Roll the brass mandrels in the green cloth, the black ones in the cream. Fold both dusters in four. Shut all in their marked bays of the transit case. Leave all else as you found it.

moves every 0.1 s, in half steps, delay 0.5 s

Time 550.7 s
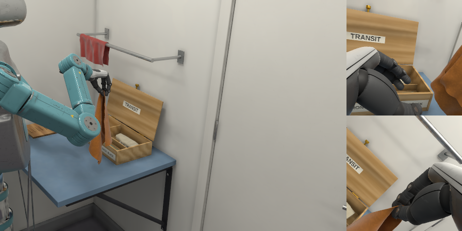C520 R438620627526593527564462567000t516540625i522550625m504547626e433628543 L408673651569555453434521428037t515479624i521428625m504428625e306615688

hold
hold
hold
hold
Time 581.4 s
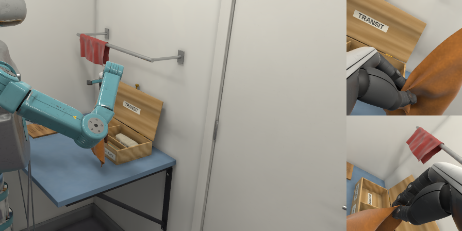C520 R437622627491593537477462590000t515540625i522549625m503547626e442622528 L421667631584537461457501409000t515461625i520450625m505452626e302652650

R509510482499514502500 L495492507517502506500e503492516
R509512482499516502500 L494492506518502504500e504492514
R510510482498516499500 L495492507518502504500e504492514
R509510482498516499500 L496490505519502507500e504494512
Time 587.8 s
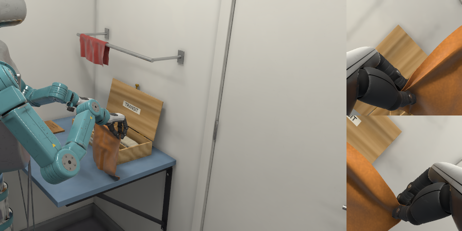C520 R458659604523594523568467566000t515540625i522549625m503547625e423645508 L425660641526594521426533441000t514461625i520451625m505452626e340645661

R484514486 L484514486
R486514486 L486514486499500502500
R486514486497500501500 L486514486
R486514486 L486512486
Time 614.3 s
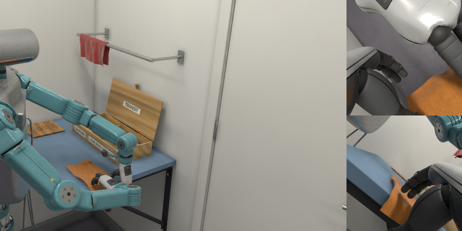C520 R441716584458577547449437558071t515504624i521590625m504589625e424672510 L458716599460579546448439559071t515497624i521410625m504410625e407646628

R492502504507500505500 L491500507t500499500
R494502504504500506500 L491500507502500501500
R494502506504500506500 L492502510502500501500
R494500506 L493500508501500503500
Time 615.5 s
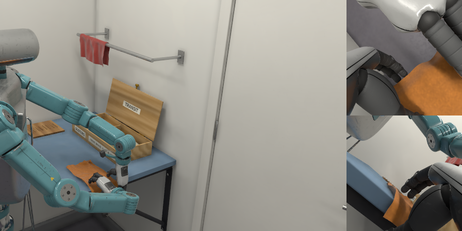C520 R437717587451567556455426550071t515504624i521590625m504589625e422674515 L453717603455573551452432555070t515496624i521410625m504410625e407647630

R492500510502500501500 L495500507
R493500508 L496500505
hold
hold
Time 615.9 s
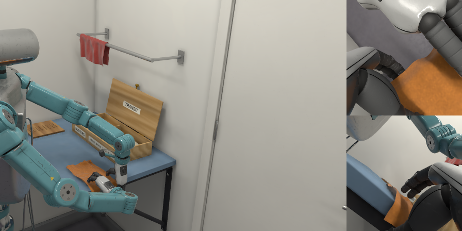C520 R435717589450566556457425550071t515504624i521590625m504589625e421674516 L451717605454572552452431554070t515496624i521410625m504410625e406647632

L500500500
hold
hold
R499500502 L497500501
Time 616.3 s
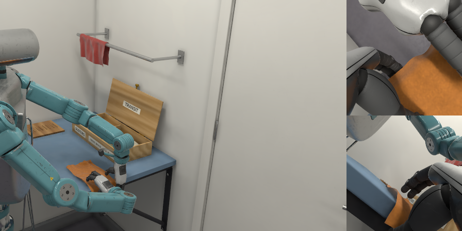C520 R434717591449565557457424548071t515504624i521590625m504589625e420675517 L450717606454572552452431554070t515496624i521410625m504410625e406648634

R496500505 L496502505
R493500508 L493502508
R493502508 L492502510
R494500504
R500496500 L500498500
R503494497 L504494495
R504492495 L505492493
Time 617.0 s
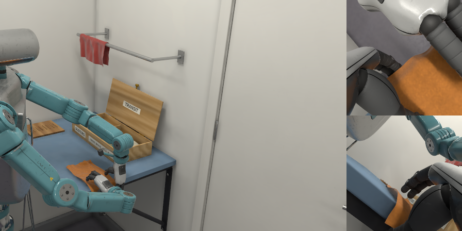C520 R433717592449565557457424548071t515504624i521590625m504589625e420675517 L450717607454572552453431554070t515496624i521410625m504410625e405648635

R505492493 L505490493
R505492493 L506490496
R504490495 L506490496
R504490495 L504490495
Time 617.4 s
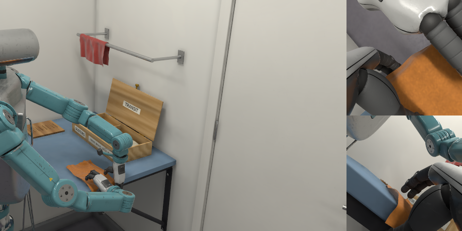C520 R433716592449565557457424549071t515504624i521590625m504589625e419675517 L449717608454572552453431554070t515496624i521410625m504410625e405648637

R504492495 L504490495
R503490497 L503490497
R503490497 L503490497
R503490497 L503490497
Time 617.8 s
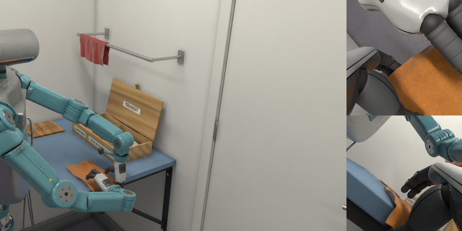C520 R433714591449565557457424548071t515504624i521590625m504589625e420675516 L450715606454572552453431554070t515496624i521410625m504410625e406647635

R503488499 L503490497
R501488498e505496491 L501488498
R501490498e505496491 L500488500
R500488500e503500492 L500488500
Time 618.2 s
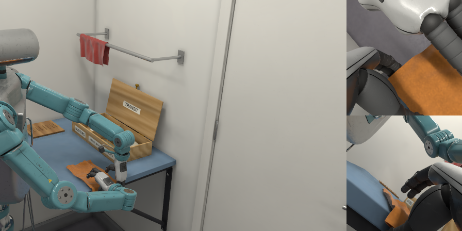C520 R434712590449565557457424549071t515504624i521590625m504589625e420675514 L451713605454572552453431554070t515496624i521410625m504410625e406646635

R499488502 L499490502
R499488502 L499488502
R497490501 L497488501
R497490503 L497490503
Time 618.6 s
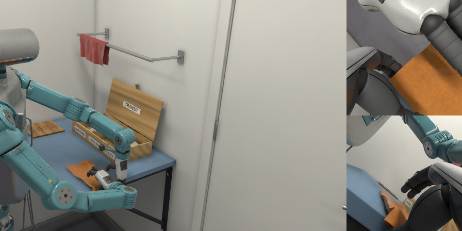C520 R435710590449565557457424549071t515504624i521590625m504589625e420675513 L451711605454572552453431554070t515496624i521410625m504410625e407645634

R497490503 L496492505
R496490505 L496492505
R496492505 L496492505
hold
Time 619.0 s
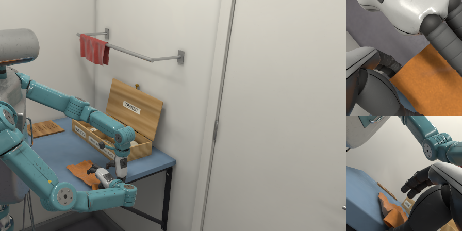C520 R435707590449565557457424549071t515504624i521590625m504589625e420675511 L451708605454572552453431554070t515496624i521410625m504410625e407644636

hold
L500500500
hold
hold
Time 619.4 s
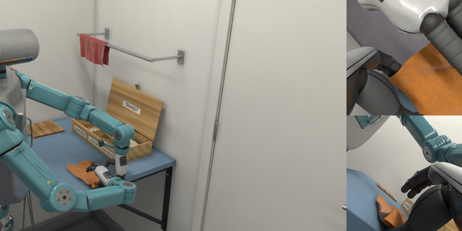C520 R434705591449565557457424549071t515504624i521590625m504589625e420675510 L450706606454572552453431554070t515496624i521410625m504410625e407644638

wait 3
R500502500t500504500i500496500m500497500 L501502498t500497500i500504500m500503500
R503504499t500505500i500495500m500495500 Lt500495500i500505500m500505500
R503504497i500495500 L503504497i500505500
R503504497t500505500i500495500m500495500 L503504497t500496500i500505500m500505500
R501504496t500504500i500495500m500495500 L501504496t500496500i500505500m500505500
R501504498t500504500i500495500m500495500 L503504497t500496500i500505500m500505500
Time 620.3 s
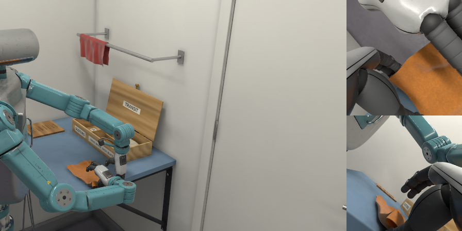C520 R434705591449565557457424549071t515504624i521589625m504589625e420675510 L450706606454572552453431554070t515496624i521410625m504410625e407644638

R501504496t500504500i500495500m500495500 L503504497t500496500i500505500m500505500
R503504497t500504500i500495500m500495500 L503504497t500496500i500505500m500505500
R503504497t500504500i500495500m500495500 L501504498t500496500i500505500m500505500
R503504499t500504500i500495500m500495500 L501504498t500496500i500505500m500505500
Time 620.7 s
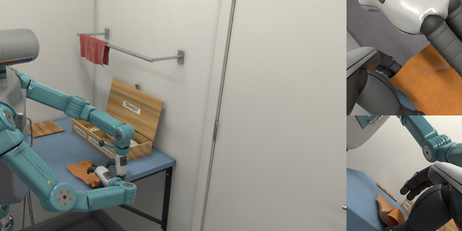C520 R434706590449565557457424548059t515509624i521583625m504584625e420675511 L451706606454572552453431554060t515491624i521417625m504416625e407644637

R503504499t500504500i500495500m500495500 L503504497t500496500i500505500m500505500
R503504499t500504500i500495500m500495500 L503504497t500496500i500505500m500505500
R501506496t500504500i500495500m500495500 L503504497t500496500i500505500m500505500
R501506496t500504500i500495500m500495500 L503504497t500496500i500505500m500505500
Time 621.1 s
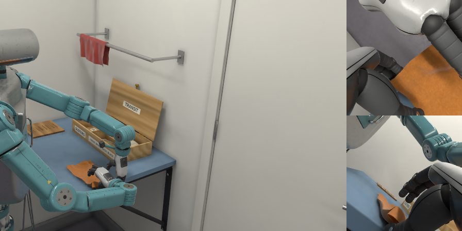C520 R435707590449565557457424548048t515514624i521577625m504578625e420675511 L451707605454572552453431554049t515486624i521423625m504422625e407644636

Rt500505500i500495500m500495500 L503504497t500495500i500505500m500505500
R503504499t500505500i500495500m500495500 L503504497t500495500i500505500m500505500
R503504497t500505500i500495500m500495500 L503504499t500495500i500505500m500505500
R503504497t500505500i500495500m500495500 L503504499t500495500i500505500m500505500
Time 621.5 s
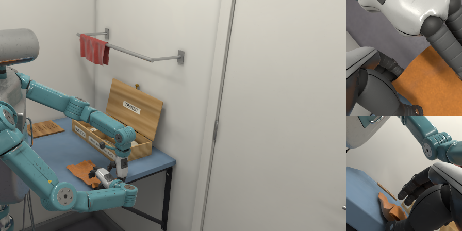C520 R435708589449565557457424548038t515518624i521571625m504572625e421675511 L452708604454572552453431554038t515482624i521428625m504428625e407644635

R503504497t500505500i500495500m500495500 L501504496t500495500i500505500m500505500
R501504498t500505500i500495500m500495500 L501504496t500495500i500505500m500505500
R501504498t500505500i500495500m500495500 L503504497t500495500i500505500m500505500
R503506499t500505500i500495500m500495500 L503504497t500495500i500505500m500505500
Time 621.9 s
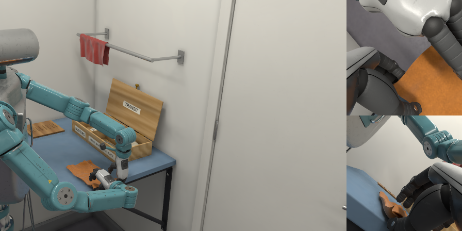C520 R436709589449565557457424549027t515523624i521565625m504566625e421675511 L452709604454572552453431554027t515477625i521434625m504434625e407644633

R503504497t500505500i500494500m500495500 L503504497t500495500i500505500m500505500
R503504497t500505500i500494500m500495500 L503504499t500495500i500506500m500505500
Rt500505500i500494500m500495500 L501502498t500495500i500506500m500505500
R500502500t500506500i500494499m500494500 L501502498t499495500i500506500m500505500
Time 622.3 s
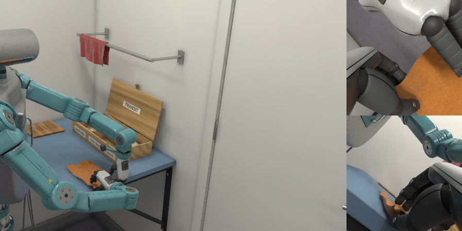C520 R436710588449565557457424548016t515529625i521559626m504560625e421674512 L453710603454572552453431554016t515471625i521440626m504440625e407644632

Rt500506500i500494499m500494500 Lt499494500i500506499m500505500
Rt500506500 Lt500494500m500506500
Rt500508499m500497499 Lt500493499
Rt500509497i499495498m500497498 Lt500492497i499505498m500503498
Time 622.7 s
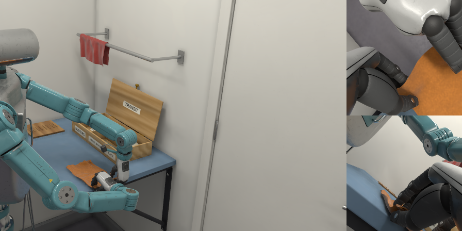C520 R437711588449565557457424549004t515534625i521553626m504554626e421674512 L453711603454572552453431554004t516466625i521446626m504446626e408644630

Rt501516494i498490496m500494497 Lt501484495i498511496m500505497
Rt502523491i498485494m501492496 Lt502477491i498515493m500507495
Rt503525490i498485493m501492496 Lt502476491i498517493m501508496
hold
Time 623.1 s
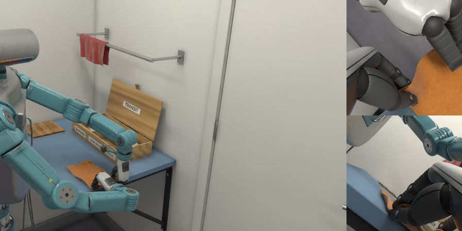C520 R436711588449565557457424549000t515537626i522550626m504549626e421674512 L453711603454572552453431554000t515463626i522449626m504450627e408644630

Lm501507496
hold
Ri496486494
Lt502475490
hold
R499496502498500499500i499485493 L499496502499500497500
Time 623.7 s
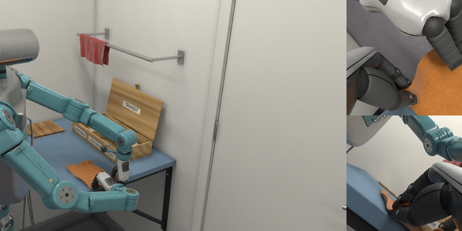C520 R436711588449565557457424548000t515538625i522549625m504547626e421674512 L453711603454572552453431554000t515463625i521450626m505452626e408644630

R497492503495500496500 L496490505495500496500
R497492503494500494500 L494488506493498495500e497496539
R497492503494500494500 L493488508493500495500
R497490503492500493500 L493486508494500494500
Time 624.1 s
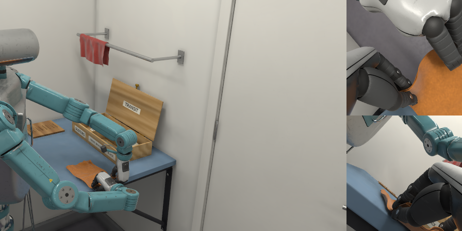C520 R436711588449565557457424548000t515538625i520549625m504546625e421674512 L453711603454572552453431554000t515463625i522450626m504453625e408644630

R494490504492500493500 L493486508494500494500
R494490504492500493500 L492486510492500493500
R496490505492500493500 L492486510491500495500
R495488507490500492500 L492486510491500495500
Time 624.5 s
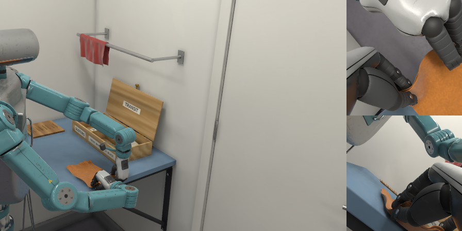C520 R436710588451568555455426551000t516538625i523549625m504547625e421674511 L453710603456575550451434556000t515463625i522450626m504453625e407644635

R493486508490500492500 L492486510490500492500
R493488508491500490500 L492486512490498492500
R493488508491500490500 L490484511490498492500
R493486508490500492500 L490486511490500492500
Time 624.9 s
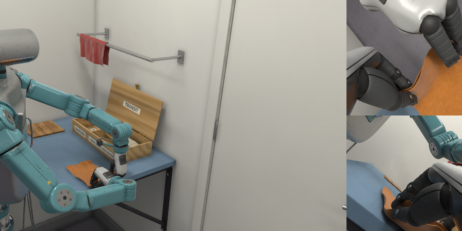C520 R435708589455573551451432555000t516538625i523549625m504547625e421675508 L451707605460579546447439560000t515463625i522450626m504453625e405644644

R493486508488500492500 L492486512491500490500
R492486510489500490500 L492486512491500490500
R492486512489500490500e515488495 L490486511490500492500
R490486511489500490500e516486497 L489486513488500492500
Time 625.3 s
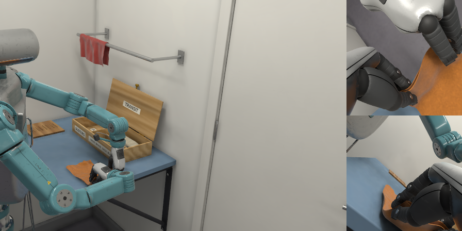C520 R434705590460580545447440560000t516538625i523549625m504547625e422674506 L450704607465585540444447563000t515463625i522450626m504453625e402645652

R490484511487500489500 L489486513488500492500
R489482513487500489500 L489488513488500492500
R486484514489500490500 L489490513489500490500
R486484514489500490500 L489490513489500490500
